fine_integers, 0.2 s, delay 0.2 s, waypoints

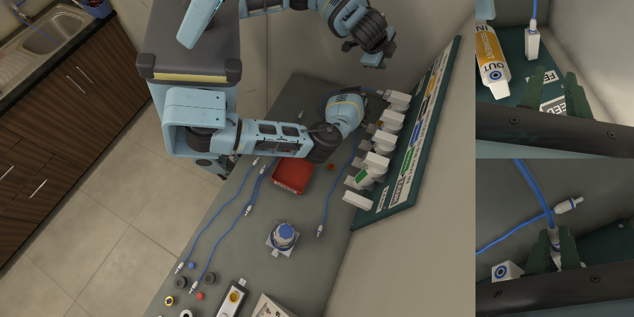R 607 -31 63, 47 -2 -88, 52 82 25, 13. L 610 40 332, 61 19 -77, 45 72 54, 26. Base. Camera 161 -586 935, -9 44 -89, 99 -2 -12
60667,-3127,6258,8084,25381,1712,1309,60958,4036,33223,8490,23852,5553,2608,0,0,0

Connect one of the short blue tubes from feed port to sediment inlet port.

61252,-3505,6240,8046,25322,1625,20,60975,4020,33216,8490,23759,5467,2608,43,-25,-12
